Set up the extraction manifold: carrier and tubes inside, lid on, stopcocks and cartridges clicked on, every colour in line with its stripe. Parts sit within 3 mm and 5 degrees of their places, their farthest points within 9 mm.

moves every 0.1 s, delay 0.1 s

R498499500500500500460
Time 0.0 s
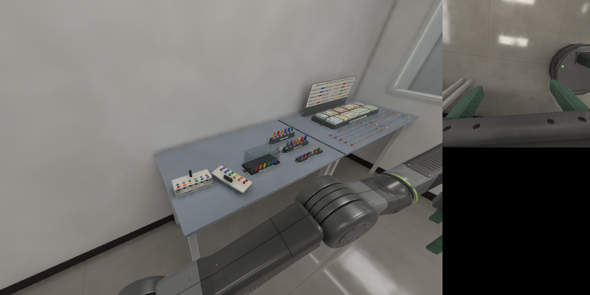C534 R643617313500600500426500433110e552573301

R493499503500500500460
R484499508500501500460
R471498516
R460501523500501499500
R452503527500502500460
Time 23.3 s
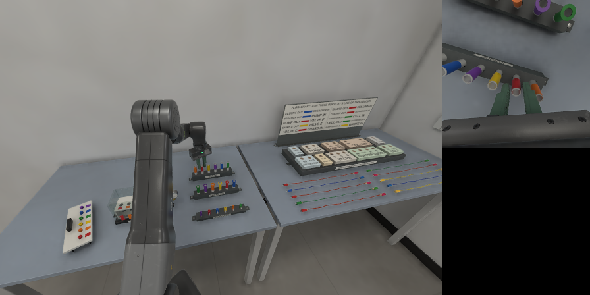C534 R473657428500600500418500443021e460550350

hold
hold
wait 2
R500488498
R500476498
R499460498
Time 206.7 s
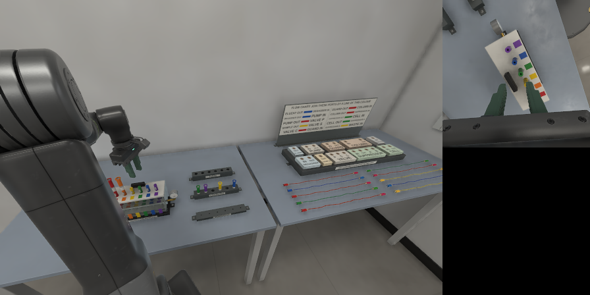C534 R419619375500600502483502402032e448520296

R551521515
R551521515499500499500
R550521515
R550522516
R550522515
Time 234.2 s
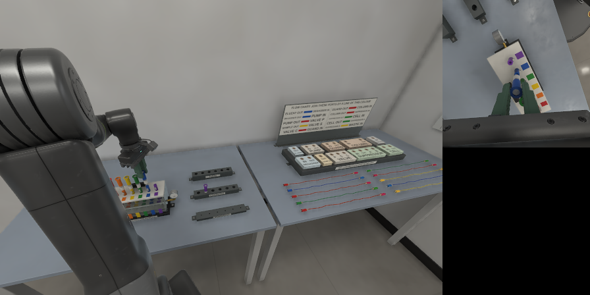C534 R423620374501600501482501402018e449519296

hold
hold
R500501499
R500504499
R500505499
R500505499
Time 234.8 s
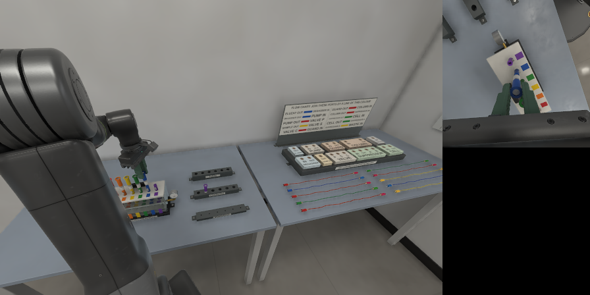C534 R423621374501600501482501402018e448519296

R500505499
R501506499
R501509499
R501511499
R500514499
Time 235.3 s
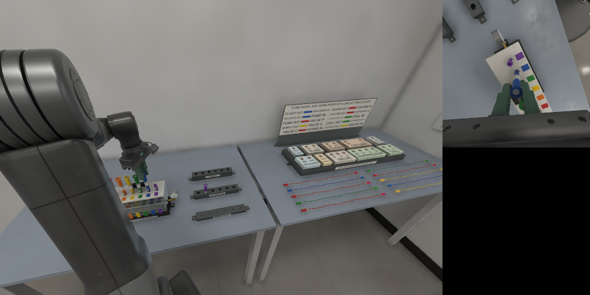C534 R423623374500600502482502402018e448520297

R500516499
hold
hold
R501507498
R501503498
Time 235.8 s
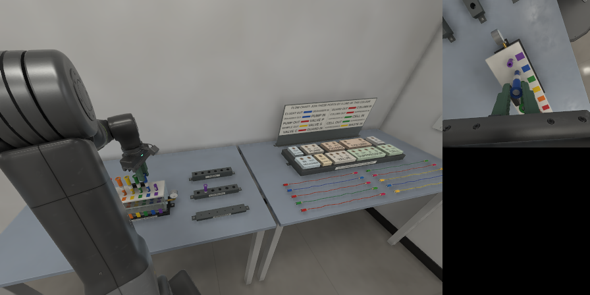C534 R423624375500600502482503402018e448520297

R501501498
R500501498499500499514
hold
R500500499499500500500
hold
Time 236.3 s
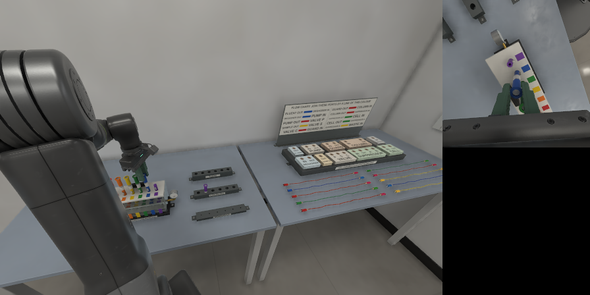C534 R423624374501600502482502402018e448520297

hold
R501500499
hold
hold
hold
R500490499
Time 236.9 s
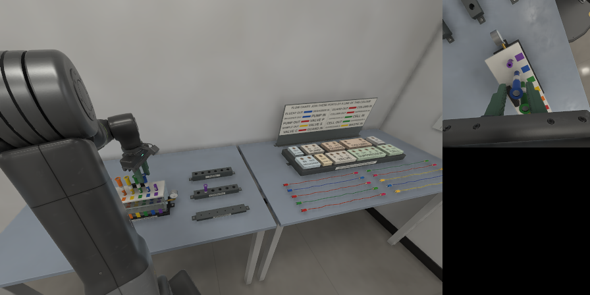C534 R423625374501600501482501402032e448520297

R501480499
R507477502
R516481506
R530494511
R541506515
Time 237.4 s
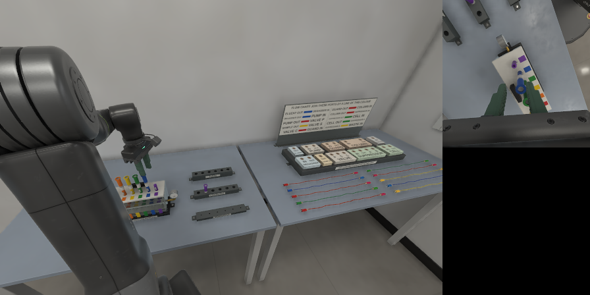C534 R428616376501600501482501402032e450519294

R547517518
R547522518
R545526517500500500500
R544528516
R543530516
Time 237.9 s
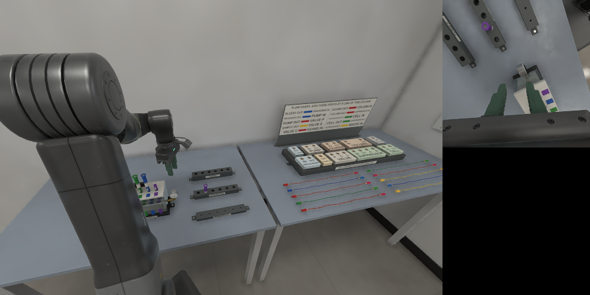C534 R451627385500600500482500402032e454521303

R542531516500500500500
R541533515
R539535514
R535537513
R529537511
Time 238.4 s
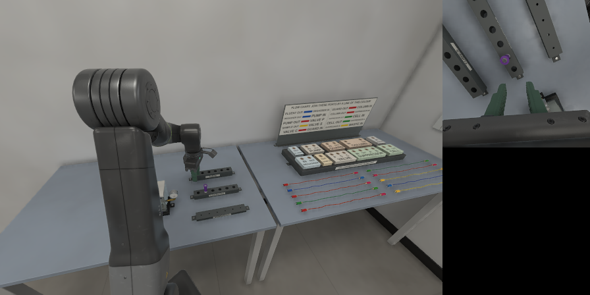C534 R473645394499600500482500402032e459527320

R519531507
R510522503
R504511500
hold
hold
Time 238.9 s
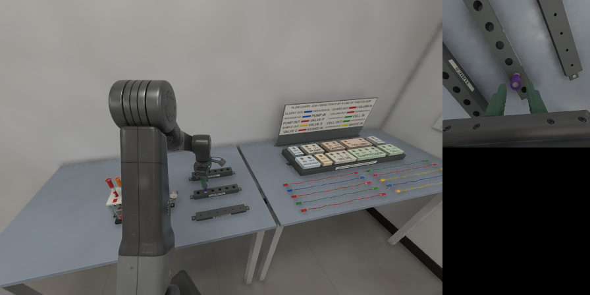C534 R481657397500600500482500402032e463534332

hold
hold
hold
R499499499
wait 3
R499506498
R499513498
R500516499
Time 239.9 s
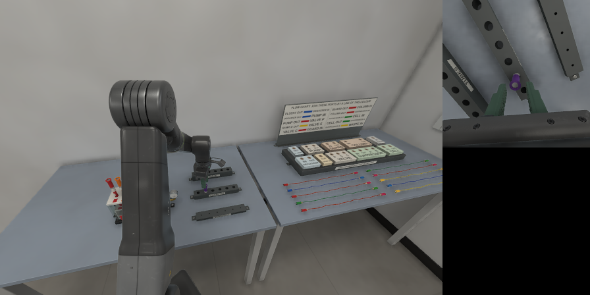C534 R480659397500600500482500402032e463534332

R500514499
R500508499
hold
hold
R500499499500500500468
hold
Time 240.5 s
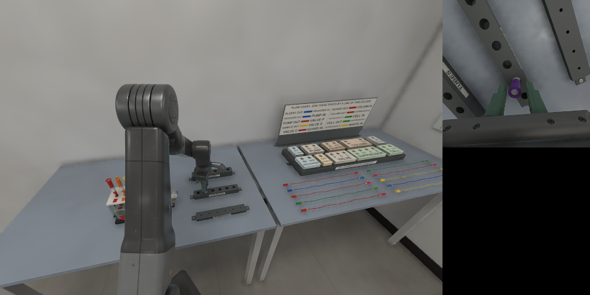C534 R480664397500600500482500402032e463537336

hold
hold
hold
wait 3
R499490499
R499479499
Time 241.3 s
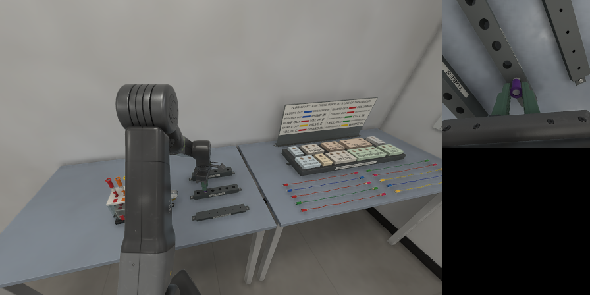C534 R480664396500600500482500402018e463537336

R499464498
R497455497
R489451494
R478454490
R468460486
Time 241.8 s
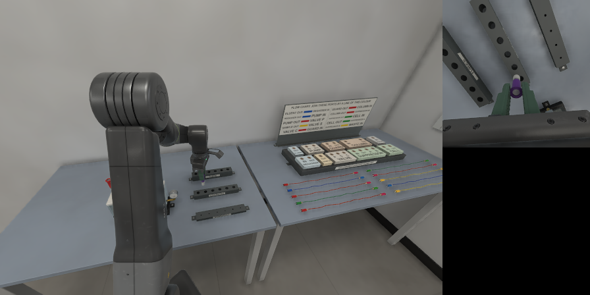C534 R477643395500600500482500402018e462529324

R462466483
R458470481
R456474481
R455477480500500500500
R454480480
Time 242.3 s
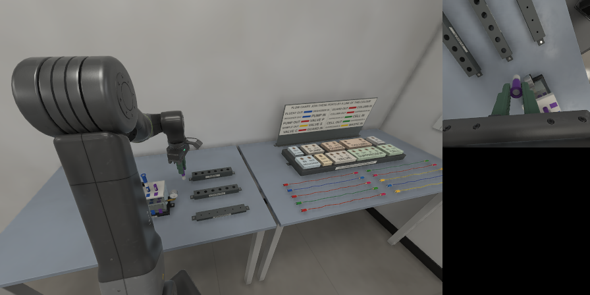C534 R456626386500600500482500402018e456522307

R453482480
R454485480
R461490482
R470495486
R483502492
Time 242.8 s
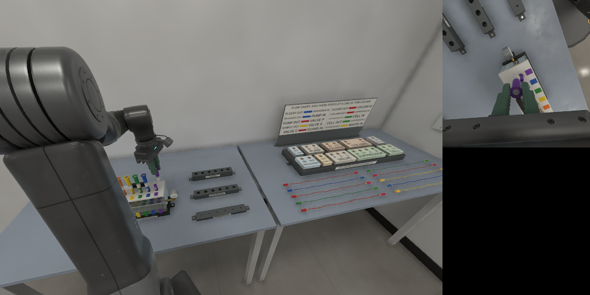C534 R434619377501600501482501402018e452519296

R493507497
R498506499
hold
R500500499501500500500
hold
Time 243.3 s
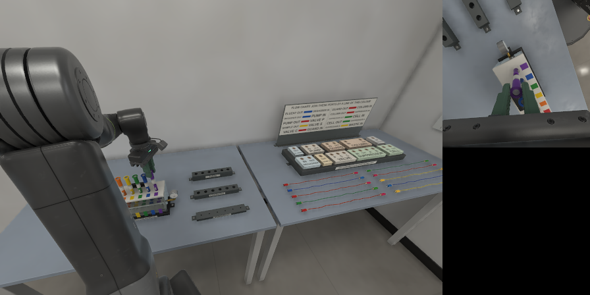C534 R430621375500600500482500402018e451519296

hold
R501499500
hold
R500500500
R500503499
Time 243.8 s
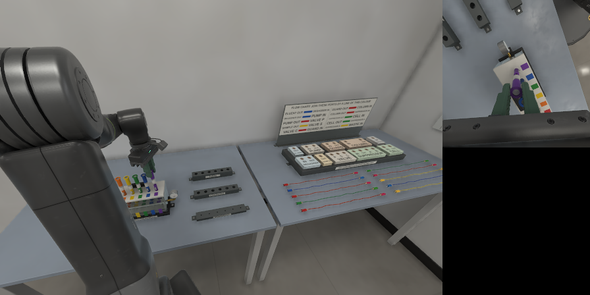C534 R430621376500600501482501402018e451519295

R500505499
R500505499
R500505500
R500505499
R500507499
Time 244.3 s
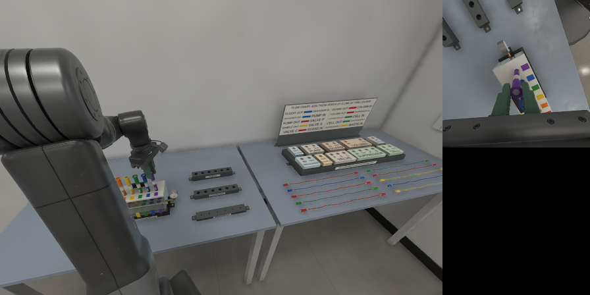C534 R430623376500600501482501402018e450519297

R500510499
R500512499
R500514499
R499513500
R500512499
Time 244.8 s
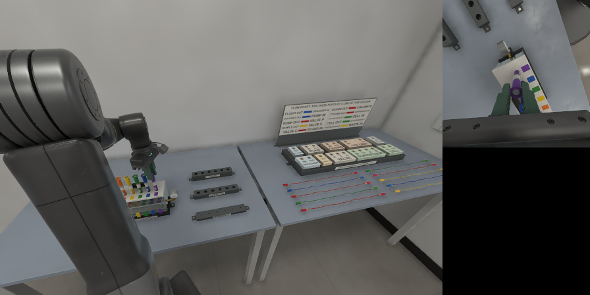C534 R430624376500600502482502402018e450520298

hold
R500512499
hold
R500509499
R500505499
R500502499
R500501499
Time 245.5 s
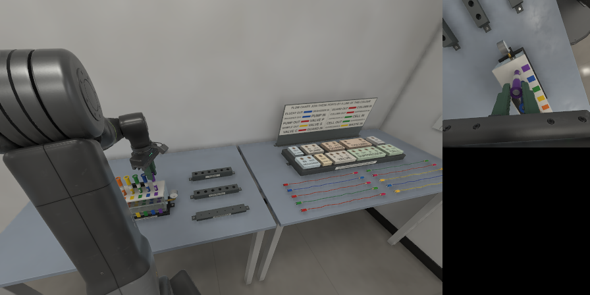C534 R430624376500600502482502402018e450520297

R500500499500500500514
hold
hold
hold
hold
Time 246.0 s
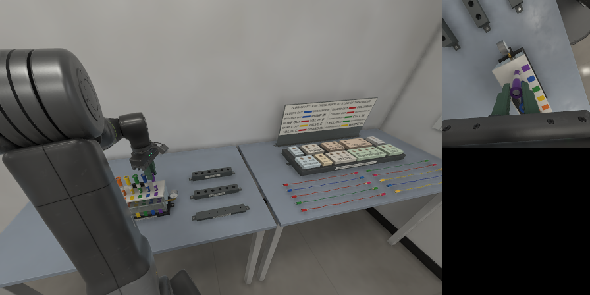C534 R430624376500600502482502402028e450520297

R500500499
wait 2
R500489499
R499477499
R496463498499500500500
R490454497499500500538
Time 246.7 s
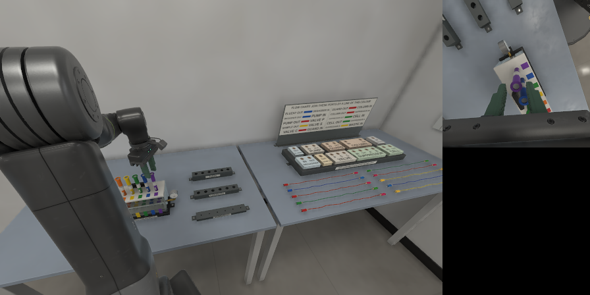C534 R430618375500600501482501402032e451519295

R482450495
R477454493
R480465494499500500500
R486477496
R493489498
